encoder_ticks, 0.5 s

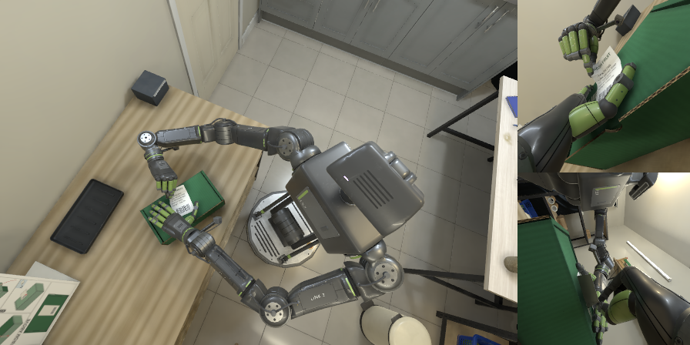R joints 33 47 -8 59 129 -102 -122, 481 -331 978, 42 72 -55, -42 69 59, 0, tips 15 38 123, 18 47 123, 6 45 63, -10 43 56, -22 42 51. L joints 71 -6 -90 65 52 -30 4, 523 -245 899, 35 -20 -92, -22 93 -29, 80, tips 113 -55 40, 25 -147 92, 1 -153 102, -18 -140 103, -40 -123 85. Torso joints 435. Base. Camera 362 -26 1885, -23 -23 -94, -86 51 9
2425,2579,1952,2724,3520,889,658,0,15,38,123,18,47,123,6,45,63,-10,43,56,-22,42,51,2856,1978,1019,2783,2639,1711,2099,80,113,-55,40,25,-147,92,1,-153,102,-18,-140,103,-40,-123,85,435,0,0,2048

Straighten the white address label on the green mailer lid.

2431,2583,1957,2732,3524,890,672,1,26,70,106,22,30,114,6,45,63,-10,43,56,-22,42,51,2861,1956,999,2754,2647,1687,2079,81,115,-48,46,27,-143,97,4,-146,110,-18,-138,105,-40,-122,85,434,0,0,2048
